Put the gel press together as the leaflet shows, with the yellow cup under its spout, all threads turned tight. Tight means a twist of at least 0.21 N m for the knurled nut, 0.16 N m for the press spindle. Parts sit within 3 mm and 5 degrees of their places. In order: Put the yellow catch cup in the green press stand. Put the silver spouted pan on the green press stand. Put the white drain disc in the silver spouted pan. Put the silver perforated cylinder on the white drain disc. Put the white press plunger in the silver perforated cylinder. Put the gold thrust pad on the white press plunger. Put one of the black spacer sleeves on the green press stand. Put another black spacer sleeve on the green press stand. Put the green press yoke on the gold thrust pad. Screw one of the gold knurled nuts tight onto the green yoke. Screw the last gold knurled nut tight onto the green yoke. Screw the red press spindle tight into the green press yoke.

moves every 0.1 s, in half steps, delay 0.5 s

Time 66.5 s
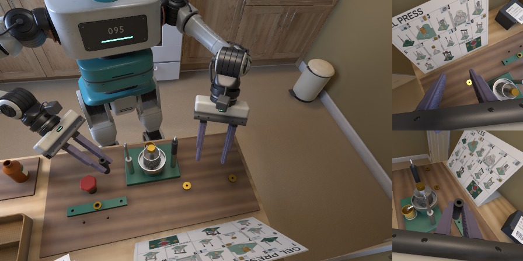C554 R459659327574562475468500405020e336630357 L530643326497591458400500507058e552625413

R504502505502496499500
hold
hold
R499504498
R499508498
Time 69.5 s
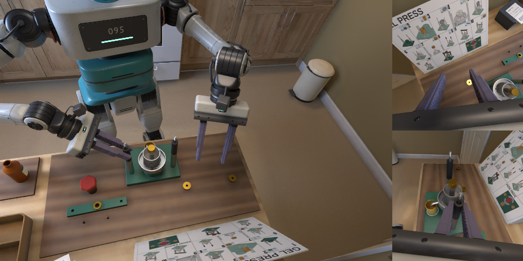C554 R470673343579561498497500400028e342638355 L530643326497591458400500507058e552625413

R454470492500500503500
R444470477501496502500
R440476456500492500503
R440488435500490500500
R443498423500488500505
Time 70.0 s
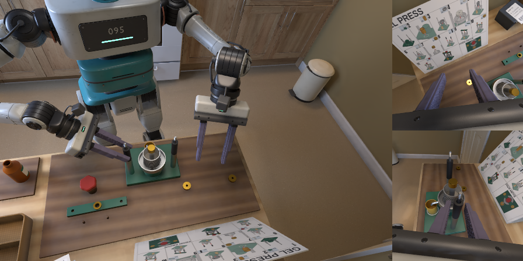C554 R468672343579561498497500400034e342638355 L530643326497591458400500507058e552625413

R446508420500486500500
R448526426500486500500
R456552438500486500500
R465572449500486500503
R474588462498488501500
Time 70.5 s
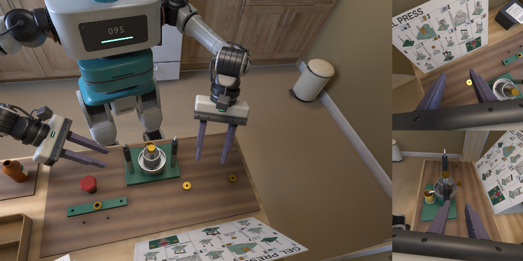C554 R453666332578562502503500400039e332628361 L530643326497591458400500507058e552625413

R480594473498490501500
R483592480498490501500
R487582485498490501500
R491560489498494501500
R495538494500496500503
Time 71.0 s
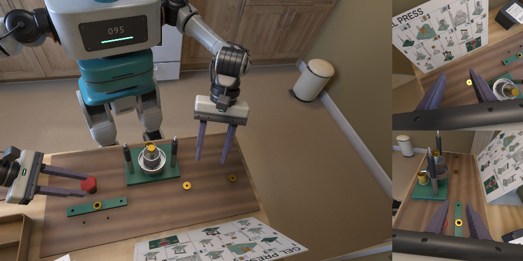C554 R440678315578562513516501401042e334633360 L530643326497591458400500507058e552625413

R497518497
hold
hold
R499498498498500501503
hold
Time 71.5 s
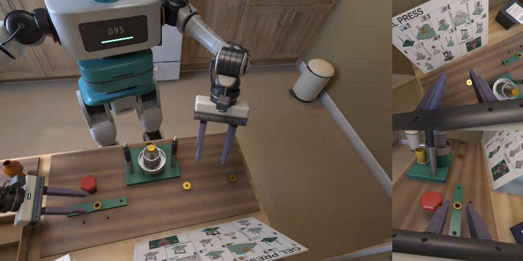C554 R437699311576562519524500403042e342643357 L530643326497591458400500507058e552625413

hold
hold
R508522504500502500500
R517544504
R518548506
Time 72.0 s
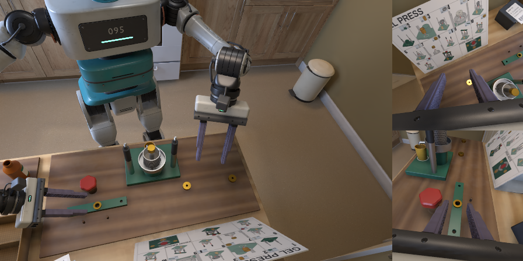C554 R437700310576562520525500403045e343644357 L530643326497591458400500507058e552625413

R515538503
R508524504
hold
hold
R499500498500500500478
hold
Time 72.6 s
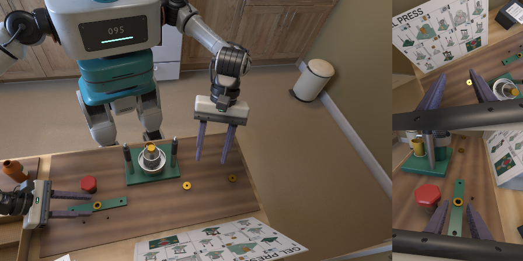C554 R439707311576562519524500403045e345648357 L530643326497591458400500507058e552625413

hold
hold
hold
hold
hold
